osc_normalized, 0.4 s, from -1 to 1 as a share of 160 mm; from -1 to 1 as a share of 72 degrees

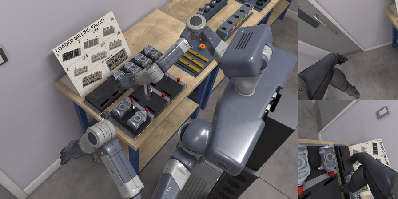R 524 -5 125, 19 -29 -94, 84 54 0, 74, tips 15 2 124, 24 91 126, 6 91 126, -10 40 66, -21 39 59. L 403 439 271, -13 7 -99, -93 -35 10, 96, tips 15 12 123, 21 -106 124, 4 -106 125, -13 -107 122, -28 -104 102. Base. Camera -4 662 1215, 31 -50 -81, -83 -56 3

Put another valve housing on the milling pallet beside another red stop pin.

[0.272, -0.208, -0.044, -0.002, 0.000, 0.233, -0.54, 0.000, 0.000, 0.000, 0.000, 0.000, 0.000, 0.000, 0.000, 0.000, 0.000, 0.000, 0.000, 0.000, 0.000, 0.000, 0.000, 0.000, 0.000, 0.000, 0.000, 0.000, -1.00, 0.000, 0.000, 0.000, 0.000, 0.000, 0.000, 0.000, 0.000, 0.000, 0.000, 0.000, 0.000, 0.000, 0.000, 0.000, 0.000, 0.000, 0.000]
